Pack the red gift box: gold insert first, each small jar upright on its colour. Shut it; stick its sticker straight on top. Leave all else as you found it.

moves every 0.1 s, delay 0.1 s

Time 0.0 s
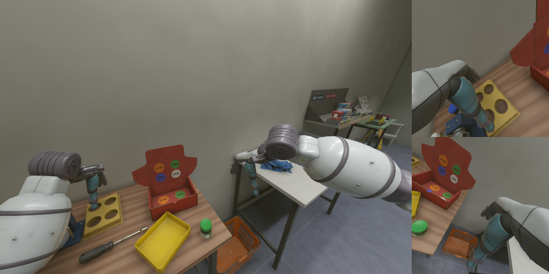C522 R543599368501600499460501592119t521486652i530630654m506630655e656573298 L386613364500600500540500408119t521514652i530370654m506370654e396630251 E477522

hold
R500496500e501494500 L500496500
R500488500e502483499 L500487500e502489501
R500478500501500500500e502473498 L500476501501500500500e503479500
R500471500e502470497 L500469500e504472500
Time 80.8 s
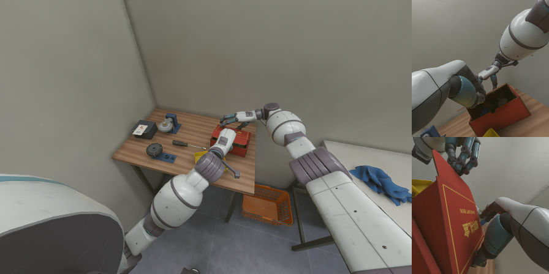C546 R541645413442579521418445483109t515491651i530620655m506620654e587592304 L532628367525575562473567431000t521450653i530437654m506442650e428659257 E522546

R498502499500500499500t513509503 L505524513501496500500m499493504e511503492
R496503499500500499500t515511503 L507520520500492500500m499493504e520503502
R496503499500501499500t517512504 L508512523500487500500t501492498i500503499e526503513
R498503499500501499500t514509502 L506505521500482500500i500499499e528501518
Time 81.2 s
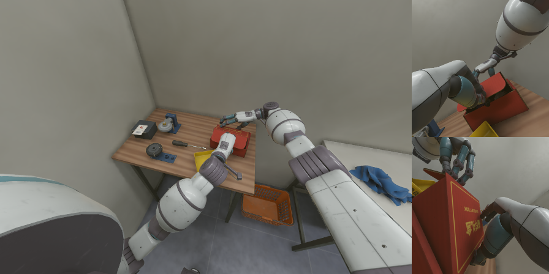C546 R540646412444580520417447481105t521495653i530621654m506620654e587592304 L534637373518575564480567428000t520452654i530441654m506437653e433660255 E522546

R499504498500500499500t510508502 L503503516500481501500i500502499e529501518
R499502498500500499500t509505501i500499500 L502502513501482501500t502493498i499499500e526500516
Rt506504501 L500504508500488500500t503491497i499501499m500501500e514499514
R499502499t505502500 L500501505500494500500e503498513
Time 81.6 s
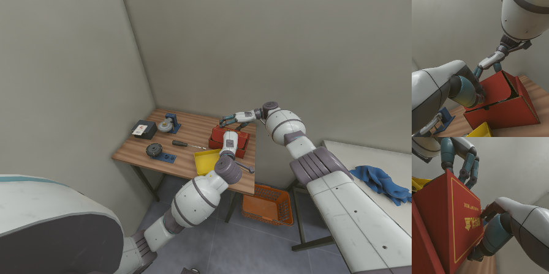C546 R540646412445581521417448480101t525500654i530622654m506620654e587592304 L534638377504574567496567426000t519451653i530440654m506437653e441660259 E522546

Rt504501500i500498501 Lt503489497i500503499e498498509
Rt503500500 Lt503489497i500504499
Rt502499500i500497501 L499500502500499500500t503491498i500503499
Rt502498500 Lt502498499i500498500m500499500
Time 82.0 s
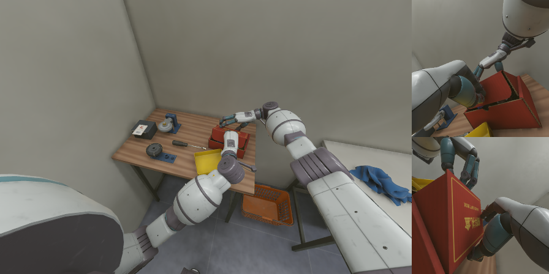C546 R540646412445581521417448480101t525499654i529621655m506620654e587593303 L534639378502575567498567425000t519450653i530439654m506437654e442660263 E522546

Rt501498500i501498500
Rt501498500i501498500
Rt500498500
Li501498501
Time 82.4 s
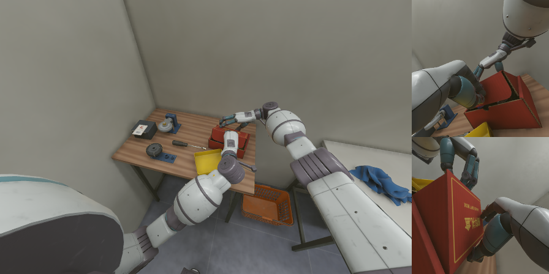C546 R540646412445581520417448480103t525497654i529621654m506620654e587593303 L534639378502575567498567425000t519451653i530438653m506436654e442660263 E522546

R499503499500500499500t499499500 L498503502500501500500e491498505
R498503498500501498500 L496506501e484497509
R497503498t499500499i502498500 L494508501500502500500e482497507
R497504498501501499500i502498500 L495508500500502500500e486498501
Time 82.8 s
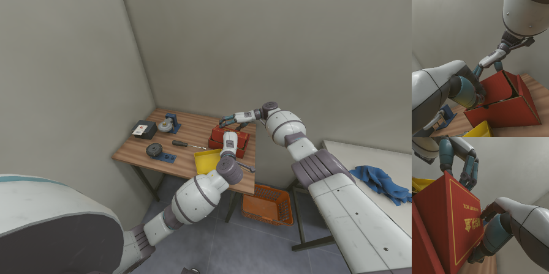C546 R540647411446582521416449481105t522495654i529620654m506620654e588594302 L533640378503574567497567426000t519451653i531438654m506436654e439659264 E522546

R496503498501501499500i502498501 L495508500500502500500
R497504497501501498500 L496508500t501498499
R497506497502499497500i501500501 L496508500
R498507497502498496500t503501501 L498506500
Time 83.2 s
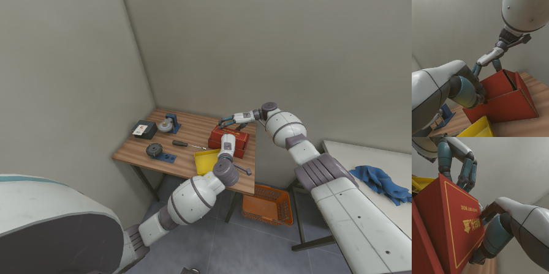C546 R539647411448582522415451481104t519495652i530619655m506620654e591596300 L532643377505574567495567426000t519451653i531438654m506436654e434659264 E522546

R498506498502498496500t504501501i501500500 L498504500500500500500
Li500497501
R498504499
Rt504501501
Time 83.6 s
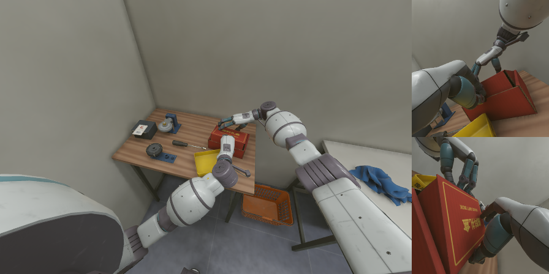C546 R539648410451584523413455478105t520495653i530621655m506620654e592596300 L531645377505574567495567426000t519451652i530439653m506436654e433659263 E522546

hold
Rt505501501
Lt501498499
R497506499500499498500 L497498498t501504500i501490502m500494501
R495508499501498497500t502503500i500498500m500499500 L495497495t501516500i502482502m500484501
R495509500502498496500t501506501i500495501m500498500 L494493493t501523501i502473502m500483500
R497508500502498495500t500509501i500492501m500497500 L494489492i500477502m500484500
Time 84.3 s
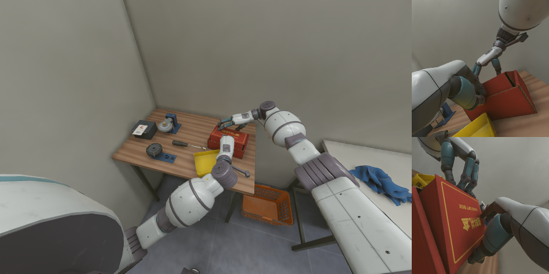C546 R538649410452585523413457476106t521495653i530622654m506620654e591595300 L530645375505575567495567426003t520456652i531434653m505430654e432659262 E522546

R499508501502499495500t501506501i501493501 L489481488t501511500i499475501m500488500e493500497
R499509501502499495500t502503500i501494501m500499500 L482475486t501503500i499481500e486498497
R500506501503499495500i501497500m500498500 L466474492500500501500i499496499e473494501
R499503501503498494500 L453476503500500502500i499504500e460489505
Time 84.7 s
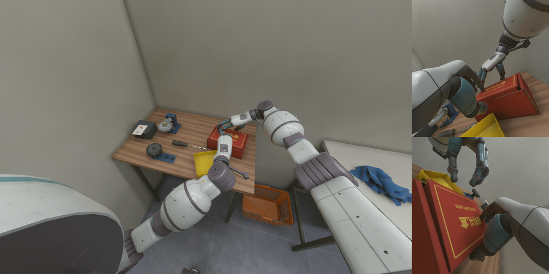C546 R537652410456587524411462473096t520502654i529619655m506618654e590595300 L526638370505575566495567426045t520474653i531406655m505412654e428659260 E522546

R499505500503498494500t500497500i500500501m500502500 L445483509500500503500e451485506
R498504500503498494500t500495499i501502500m500504500 L443484512500500502500e447481505
R499506500503499495500 L443487512500500502500t501499500i500502500e445478503
L443488512500500502500e444475501
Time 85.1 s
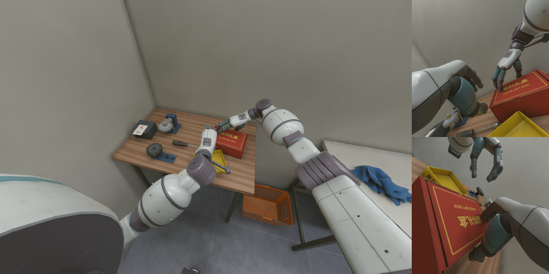C546 R538652411462589527410471469103t521498653i528623654m506619654e592595301 L502628373503574567492567426043t521474653i530410655m505411654e404651262 E522546

R501503502499501501500i502496501 L443491511500500502500e443472497
R501500503496502505500i503494502 L442493512
R502496506497502505500i503493502 L442495512500500501500
R503493506i501494502 L442496511500500502500e446462487
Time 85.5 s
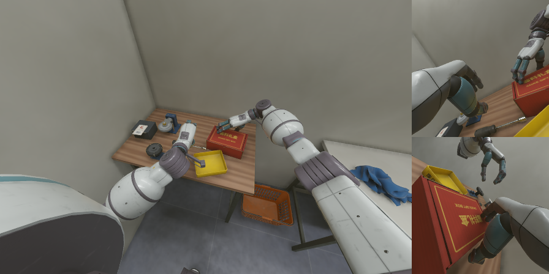C546 R538652411458587525411466471104t521496653i531622654m506620654e590594302 L478625377502574567491567426042t521474653i530411655m505411654e380638259 E522546

R502493505 L442498510500500502500
R501496503i499501499 L442501510
Ri499502499 L441504510500500501500e460463475
L441506511e465464475
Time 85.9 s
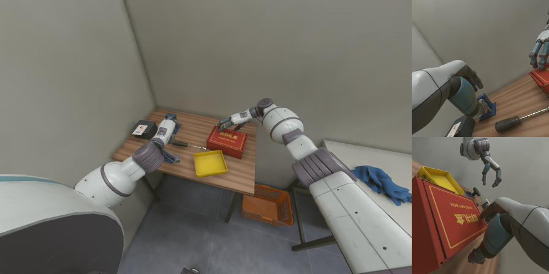C546 R539650413458587525411465471103t521496653i531618655m506620654e589592303 L455624381501575567489566426042t521474653i530411655m505411654e361622251 E522546

L442509511500500501500e472468474
R500499501 L443510511500500501500e480474474
L443513511e485479475
L444516512500499502500e488483478
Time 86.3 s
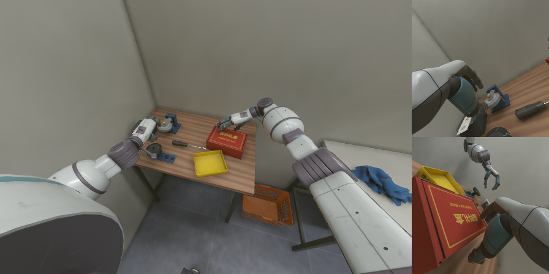C546 R539649413458587525411465471103t521496653i530620655m506620654e589592303 L434626385501575566488566426042t521474653i530411655m505411654e352611243 E522546

L445519512e492487481
L446520513500500502500
L446523512
L449524513500500501500
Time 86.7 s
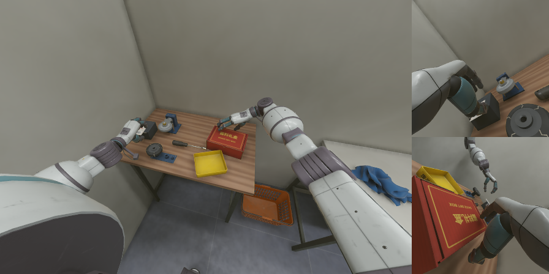C546 R539650413458587525411465471103t521496653i530620655m506620654e588592303 L411634391500575566486566426042t521474653i530411655m505411654e348605236 E522546

L463525513
L479523513500500501500
L491516509
R501501500 L497507505
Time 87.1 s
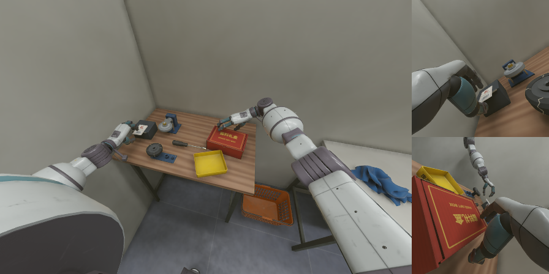C546 R539650413458587525411465471103t521496653i530620655m506620654e588592303 L395644396500575566485566426042t521474653i530411655m505411654e350607234 E522546

hold
hold
hold
hold
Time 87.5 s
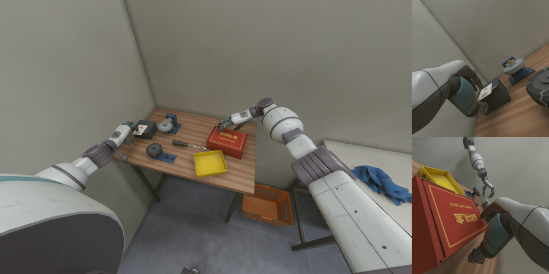C546 R539650413458587525411465471103t521496653i530620655m506620654e588592303 L394645397499575566485566426042t521474653i530411655m505411654e350608235 E522546

L503505504500499500500t500499500i500502500m500502500
L506510508t500496500i500505500m500505500
L506511513500499500500i500505500
L504508516t500496500i500505500m500505500e504507515
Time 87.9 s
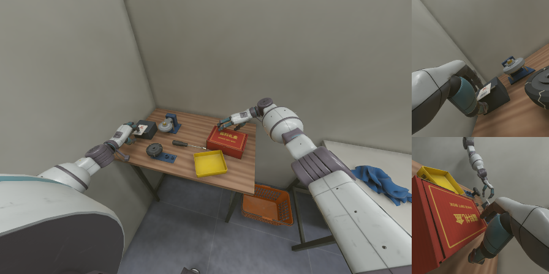C546 R539650413458587525411465471103t521496653i530620655m506620654e588592303 L396648399499575566486566426037t522472653i530414655m505414654e352611238 E522546

L502504515t500496500i500505500m500505500e501502515
L501501510t500496500i500505500m500505500e500500511
L501498505t500496500i500505500m500505500e499499506
L501497502t500496500i500505500m500505500e498497504
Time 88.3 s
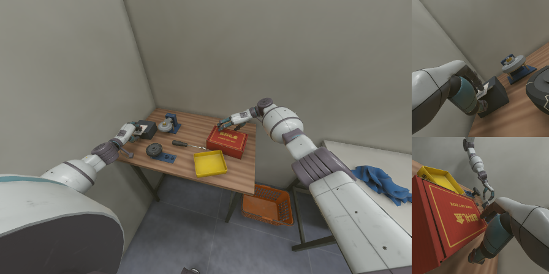C546 R539650413458587525411465471103t521496653i530620655m506620654e588592303 L396649404498575566486566426028t522468653i530419655m505419654e353612242 E522546

L501497500t500496500i500505500m500505500
L500496500t500496500i500505500m500505500
L500498498t500496500i500506500m500505500
L500497499t499495500i500506500m500505500
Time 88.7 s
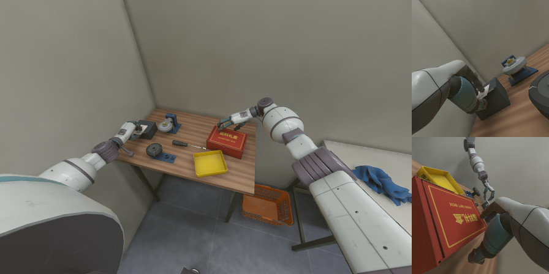C546 R539650413458587525411465471103t521496653i530620655m506620654e588592303 L396648405498575566486566426017t522463653i530425655m506425654e352611243 E522546

L500496499t499495500i500506500m500505500
L499497499t500495500i500506500m500505500
L499498499t500495500i500505500m500505500
Lt500495500m500504500
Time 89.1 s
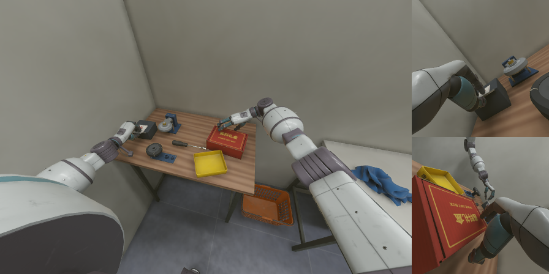C546 R539650413458587525411465471103t521496653i530620655m506620654e588592303 L396647404498575566486566426005t521458653i530432655m506431655e351610242 E522546

L500499500t500495500
Lt500498500i500503499
Lt501496498i500506498m500502499
Lt501493497i500508497m501503498
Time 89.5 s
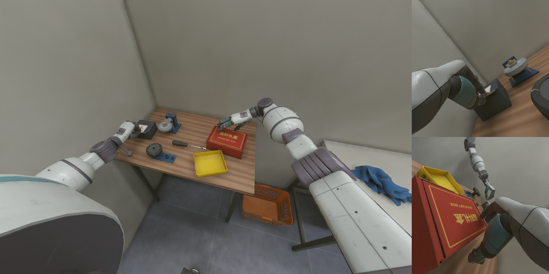C546 R539650413458587525411465471103t521496653i530620655m506620654e588592303 L396646404498575566486566426000t521454654i530434655m505434655e351609242 E522546

Lt501491497i499508497
hold
R500499500t500504500i500498500m500498500 L500500499
R500493499t500508500i500495500m500494500 L500498499
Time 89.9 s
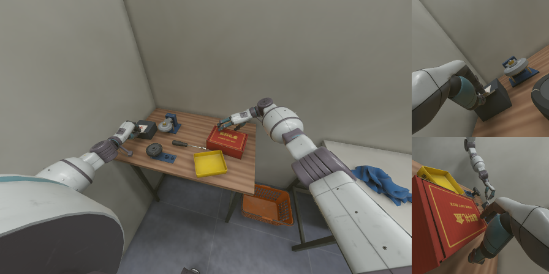C546 R539650413458587525411465471103t521496653i530620655m506620654e588592303 L396646404498575566486566426000t521453653i529435655m506435654e351609242 E522546

R501486499499501499500t500511500i500492500m500491500 L500495498501500500500
R503479498498503498500t500511500i500490500m500490500e518495495 L500492498t501493498
R503477497498504497500t500511500i500489500m500489500 L500490499502500499500t501493498i500508497m500503499
R506479495497505496500t500511500i500489500m500489500 L500486502502500499500
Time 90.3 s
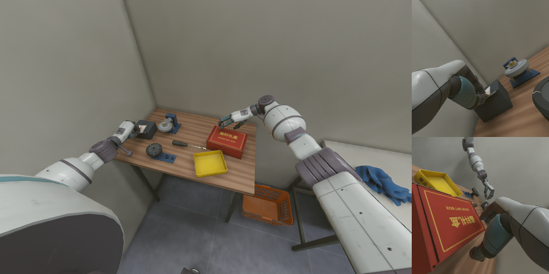C546 R539645412460588525410466474085t521507653i530612655m506612654e592591302 L396644403498574567486566426000t521451652i529436654m506436654e351609241 E522546

R506483495496506496500t500512500i500489500m500489500 L501485504502500499500
R507487495496507495500t500510500i500489500m500489500 L503480507503500499500t501495499i500505499m500501500
R507489495496507494500t500509500i500489500m500489500 L506476510504500499500t501497499i500504499
R507491495495507494500t500508500i500489500m500489500 L513472511
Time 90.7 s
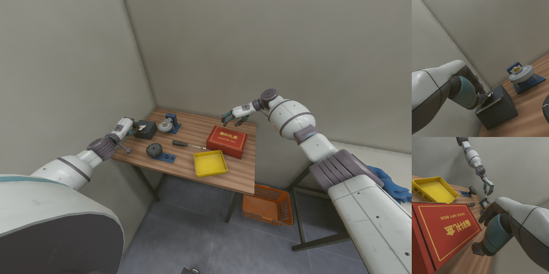C546 R542638411468592523406471483057t522520653i530598655m506598654e601590298 L397638405500572570487569429000t521452653i530437654m506437654e351609242 E522546

R507492495495507495500t500508500i500489500m500489500 L523470510e492486521
R507495495496507495500t500508500i500490500m500489500 L535469504t502495499e492485522
R508497496496508495500t500508500i500495500m500495500 L544471498e496491521
R507498496496508494500t500498500i500499500m499500500 L550475493e501499520
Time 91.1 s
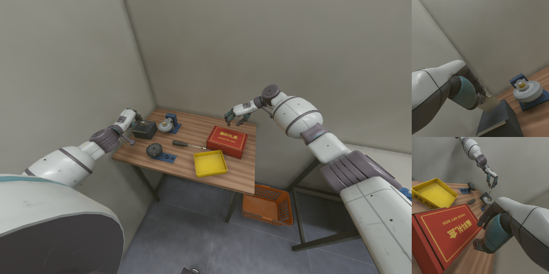C546 R545635408478596520402479494034t522530653i530584655m506584654e607588296 L406626409500570571488571430000t521453653i530438655m506437654e349605249 E522546

R507500495495507494500t500506499i500493499m500497499 L553479491t502494498i500505498e505504522
R507501496496507495500t500499500i500498500m500498500 L555485491t502493498e509508524
R507502496496507495500t500503500 L556489492500501499500
R508503496496507494500t500502500i500499500 L556494493
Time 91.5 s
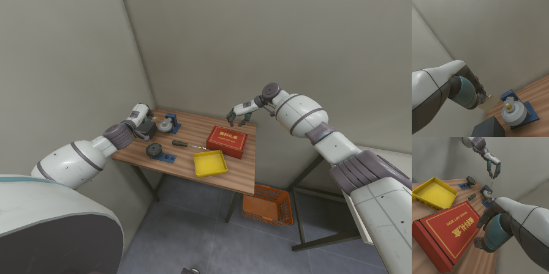C546 R548634406488598516401487506025t522534652i530578654m506581654e611585294 L427617405500570571488571430000t521452653i530437654m506437654e351606258 E522546

R507503496495507494500t501512498i500492498m500496499 L557498493499501500500e522521528
R508503497495508494500t500501500i500501500m500499500 L558500493i499506498e526523529
R508502497496508494500t500502500i500500499m500499500 L557503494500502500500e531527526
R509504496496507494500t499495501i500506501m500502500 L557506494e537532522
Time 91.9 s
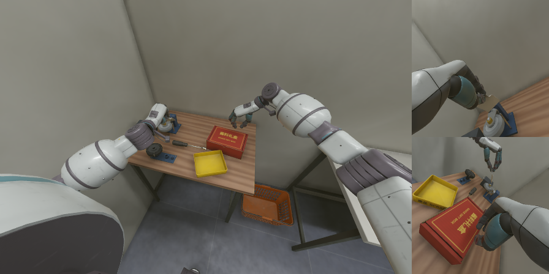C546 R552636405498600510402496517016t522540652i530575653m506578654e614583294 L450616403500571571487570430000t522452653i530437655m506437654e360615270 E522546

R510505496496507495500i500503501m500502500 L557508494500502500500e540533520
R510502497496507495500 L558507494500502500500e543531520
R510504496495507494500 L557509494499502500500
R510503496495507494500e504490501 L557507494499503500500t502496499i500504499
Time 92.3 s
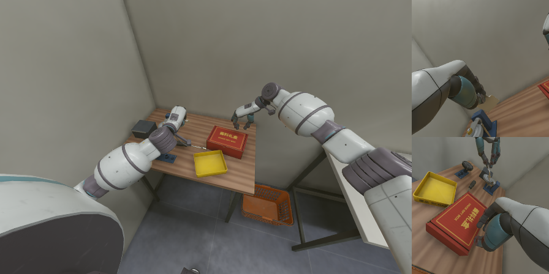C546 R556637403506600504404505527024t521536653i530580655m506580654e616581293 L474618400501571571486570430000t521452653i530437655m506437654e377629279 E522546

R511502497496508494500e504489501 L556506494499504500500t502495498i500504498
R511503497496507495500 L556506494499504500500m499500500
R510503497496506495500 L556506494499504500500e543517515
R509502497497505496500 L557505494498505501500t502495499i500503499
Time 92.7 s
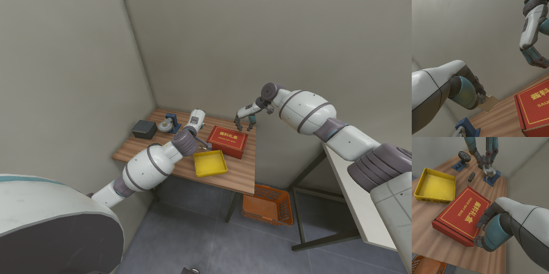C546 R561639401515599496408515536025t521536653i530581655m506581654e617577293 L497621398504572570482569430000t521452653i530438654m506437654e396639285 E522546

R507501498498504497500 L556504495498506501500i500504499
R504502499499502498500 L556503494498507500500t502494498i500505498e540509515
L555503494498507500500i499506498m501501499e537506515
R500500500 L547501495499506501500t502493498e532503514
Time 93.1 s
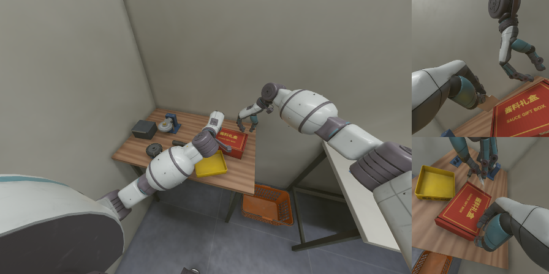C546 R564639400519598492411521541025t521536653i530581655m506581654e618576293 L521623395508573567476567430000t522452653i530437655m505437654e413644292 E522546

L537501496499505501500i499506498m501502499e525501510
L521501497e514501506
L509500499499502499500m500501500
Lt502495499i500504498
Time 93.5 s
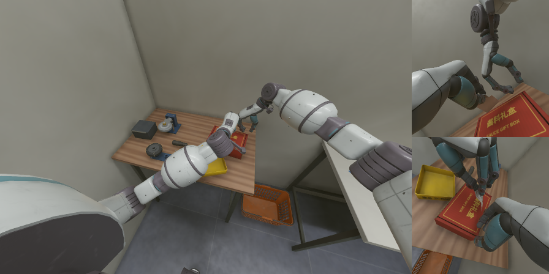C546 R564640400519598492411521541025t521536653i530581655m506581654e618576294 L537624394511575566471566430000t522452653i530437655m506437654e424645296 E522546

hold
hold
hold
L500505499504504502500
